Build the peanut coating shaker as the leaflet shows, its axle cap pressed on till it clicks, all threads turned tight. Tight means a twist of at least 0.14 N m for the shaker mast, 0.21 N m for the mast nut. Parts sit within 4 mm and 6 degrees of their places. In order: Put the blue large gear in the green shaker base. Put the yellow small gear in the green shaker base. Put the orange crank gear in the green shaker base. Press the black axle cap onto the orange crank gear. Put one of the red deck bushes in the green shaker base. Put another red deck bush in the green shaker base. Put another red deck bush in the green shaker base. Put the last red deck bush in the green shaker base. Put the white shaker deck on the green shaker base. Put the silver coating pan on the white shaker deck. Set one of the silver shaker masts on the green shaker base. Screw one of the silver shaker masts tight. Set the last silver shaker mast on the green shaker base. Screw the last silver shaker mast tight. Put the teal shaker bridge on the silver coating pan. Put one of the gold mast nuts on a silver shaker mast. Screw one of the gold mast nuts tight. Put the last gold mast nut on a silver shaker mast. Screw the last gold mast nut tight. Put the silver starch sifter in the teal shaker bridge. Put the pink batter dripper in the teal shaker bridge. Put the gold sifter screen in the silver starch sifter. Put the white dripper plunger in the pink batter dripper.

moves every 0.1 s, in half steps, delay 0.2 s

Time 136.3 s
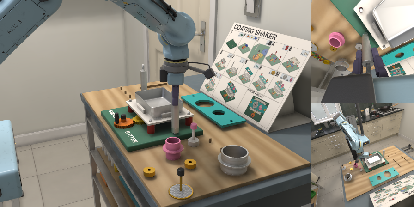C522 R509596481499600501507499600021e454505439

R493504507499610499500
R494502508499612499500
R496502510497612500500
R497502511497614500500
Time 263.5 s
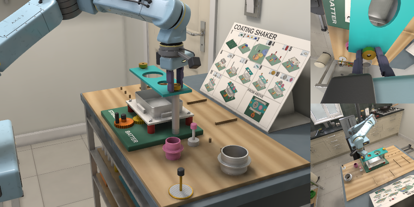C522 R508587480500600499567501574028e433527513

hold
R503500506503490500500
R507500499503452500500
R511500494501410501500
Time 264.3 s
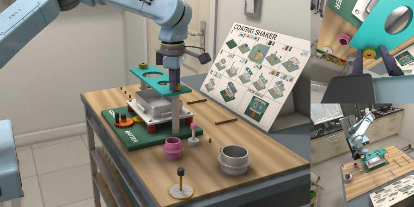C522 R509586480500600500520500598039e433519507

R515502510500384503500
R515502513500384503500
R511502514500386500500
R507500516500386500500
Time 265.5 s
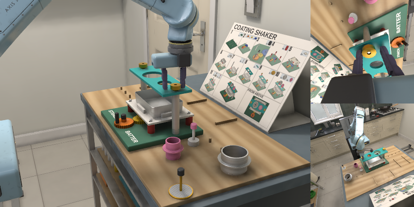C522 R513586485500600501402500480039e438504485

hold
R500500500500500500500
hold
hold
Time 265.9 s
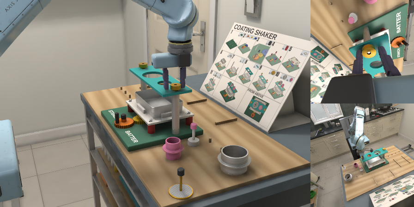C522 R513586485500600501402501481030e438504486

hold
R500500500500508500500
R500500494500548500500
R499500490500590500500e493520535
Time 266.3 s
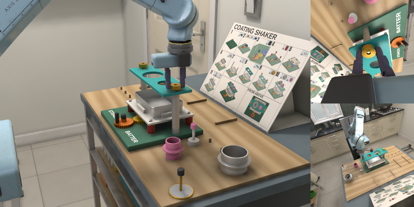C522 R513586485500600501402500481029e438504486

R496500487500612500500e491526542
R492500489500614500500e490524541
R487498490501616499500e490526544
R485498493501616499500
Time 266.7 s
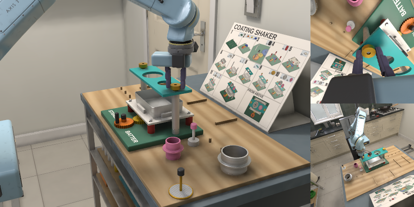C522 R514586483500600501406500535029e437507491

R480498497500614500500
R479498501500614500500
R477498505500616500500
R479498510501606499500
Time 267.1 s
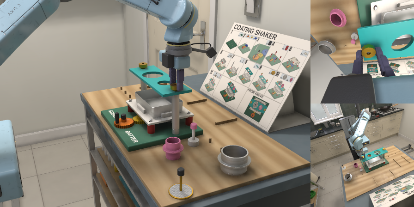C522 R512586480500600501466500594028e435514500

R484498513503566500500
R491498511
R493496510501502501500
hold
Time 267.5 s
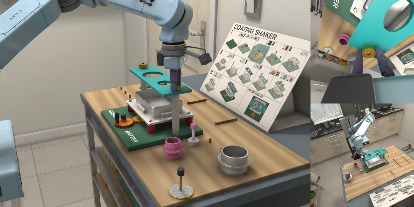C522 R509587480501600500537500593028e433521508

R494498511501502501500
R491496511501516501500
R490496513501530501500
R491496511501522501500
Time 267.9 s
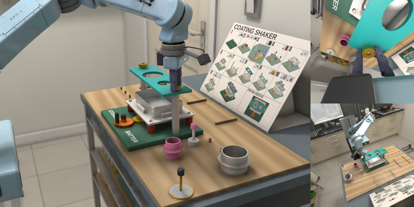C522 R509587480501600500540500592028e433522509

hold
R494496511
hold
R494496511501500501500
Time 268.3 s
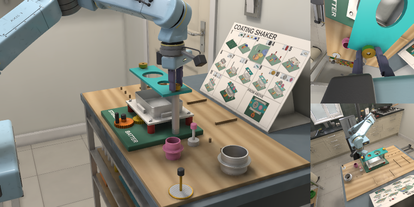C522 R508587480501600499553500584028e433524511

R493496513503516500500e497514511
R491496514503530500500e498534524
R491496514501524501500e497530520
hold
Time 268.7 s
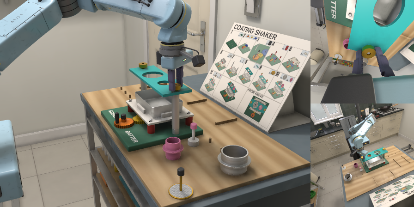C522 R508587480501600500561500579028e433525512

hold
hold
R494496511503496500511
hold
hold
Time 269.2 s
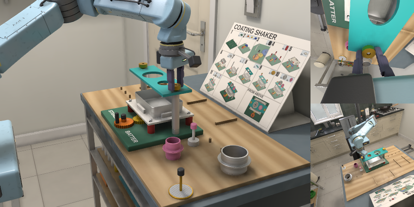C522 R508587480501600499567500574028e433530514

R501500507501498501500
R503500506501492501500
R506500500501454501500
R511500494501410501500
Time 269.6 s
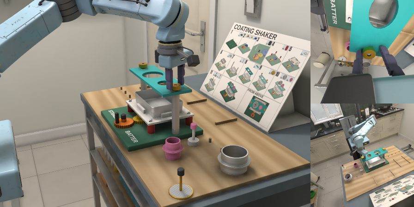C522 R507586481500600500567500575039e432529514

R517500495501392501500
R518500499500388500500
R520500503500386500500
R518500507500388500500
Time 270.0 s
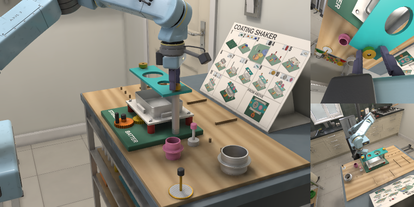C522 R509586480500600500520500598039e434521508

R515500510501386501500
R513500513500388503500
R511500514499388501500
R508500517500386500500e507476468
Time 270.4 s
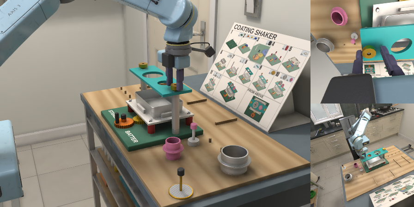C522 R512586480500600500441500581039e436513499

R503500517501388501500
R498500516501396501500
R497500508500434500500
hold
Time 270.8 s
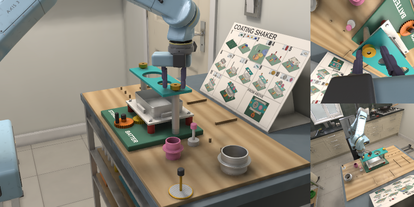C522 R514586484500600501400500510039e438507491

hold
hold
R500500500500500500461
hold
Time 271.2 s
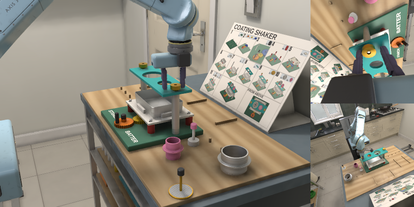C522 R513586485500600501402500480039e438505488

hold
hold
hold
hold
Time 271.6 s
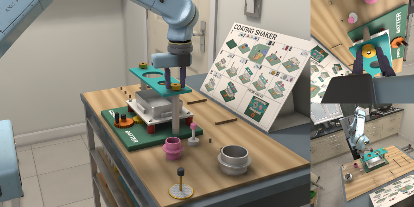C522 R513586485500600501402500480029e438505488

R501500499500508500500
R500500494500548500500
R497500489500592500500
R496500487500612500500
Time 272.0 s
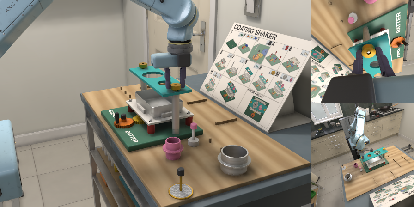C522 R513586485500600501402500482029e438505489

R490498487500614500500
R487498490501614499500
R485498493501616499500
R480498497500614500500e487538549
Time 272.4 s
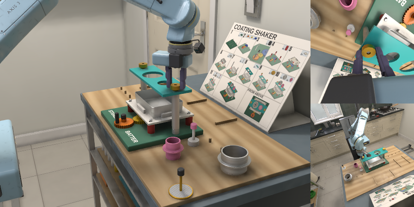C522 R513586482500600500416500554029e437510495

R479498501500616500500e485544551
R477498505500614500500e484546549
R479498510501604499500
R483496511503566500500
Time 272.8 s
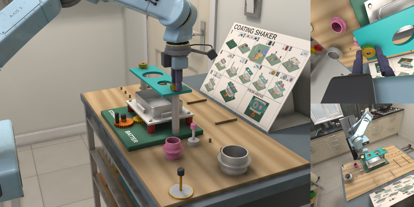C522 R511587480500600500488500599028e435518505

R491496511501524501500
hold
hold
R491496511501516501500
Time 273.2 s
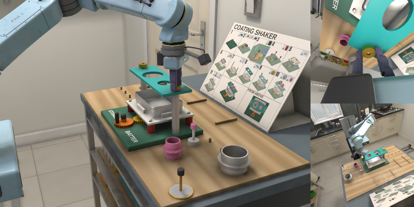C522 R509587479501600500538500592028e434524510

R489496514501532501500
R490496513501524501500
hold
hold
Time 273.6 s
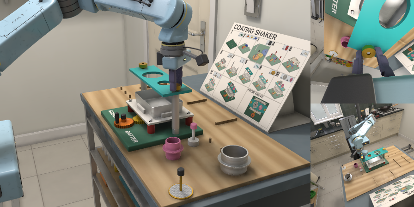C522 R509587480501600500550500587028e433526512

R491496514503516500500
R490496515503532500500
R491496514503524500500
R493496513503508503500
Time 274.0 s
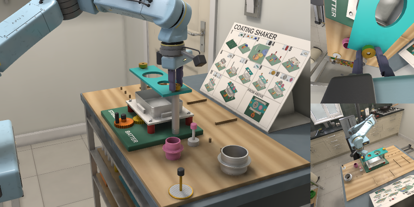C522 R508587480501600499558500582028e433527513

hold
hold
R493496513503498500511
hold
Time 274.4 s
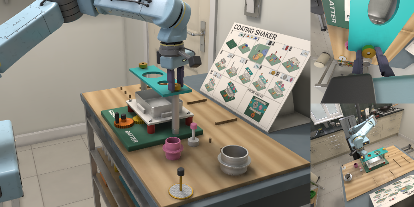C522 R508587480501600499567500574028e433529514

R498498510501496501500
hold
R503500506501490501500
R506500500501454501500
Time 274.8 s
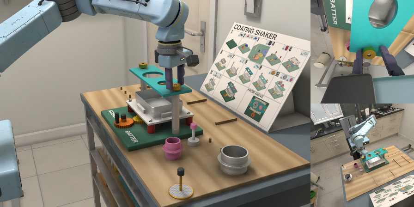C522 R507586481500600500567500574039e432529514

R511500494501412501500
R517500495501392501500
R520500497500388500500
R520500503500386500500
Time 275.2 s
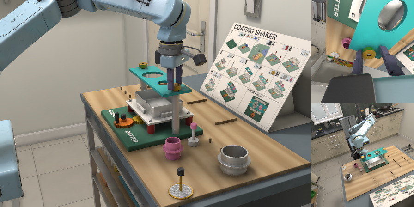C522 R508586480500600500539500592039e433524511

R517500506501388501500
R515500510501386501500
R514500511500386500500
R511500514500388500500e509476466
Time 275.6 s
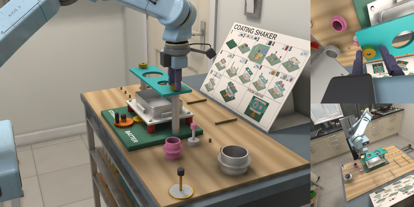C522 R511586480500600500460500592039e436515501

R508502517500388503500
R505502517499390501500
R503500514500390500500
R498498516500392500500
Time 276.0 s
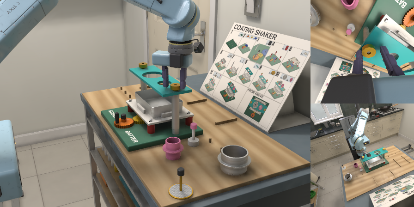C522 R514586483500600500405500532039e438509493

R496500516499390501500
R491500514499392501500
R489500511500392500500
R486502508500390500500
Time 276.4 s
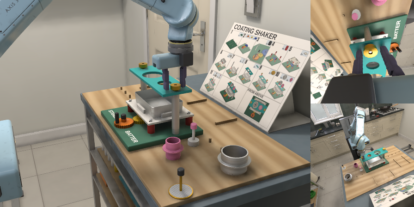C522 R514586486500600500413500451039e439504485

R486500505499390501500
R483500503499392501500
R483500500499392501500
R483500497499390501500
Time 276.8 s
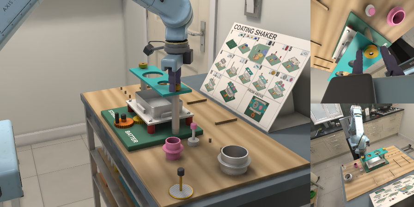C522 R511586489500600500476500403039e439499478

R486502494501390501500
R486502489501392501500e500488466
R489500486500392500500
R492500486500392500500
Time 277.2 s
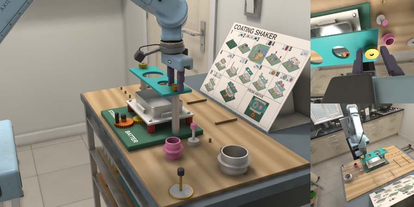C522 R507586488500600501555500417039e439496469

R495500483500392500500
R499500482500390500500
R500500483500390500500
R504502484500390500500
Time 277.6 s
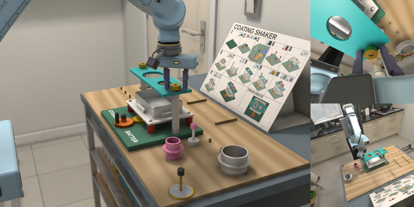C522 R505586485500600501599500483039e440494461

R507502485500390500500
R510502487499392501500
R513500490500392500500
R514500495501392501500
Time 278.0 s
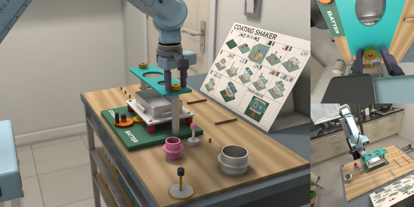C522 R506586482501600500579499561039e442494453

R516500499501398501500
R511502500500436500500
hold
hold
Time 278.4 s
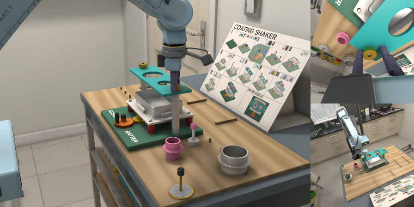C522 R509586480500600501512499599039e447497446

R500500500500500500500
hold
R500500500500500500461
hold
hold
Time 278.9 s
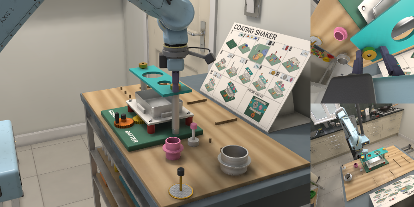C522 R510586480500600500501500600039e447498445

hold
hold
R500500500
R499500501500508500500
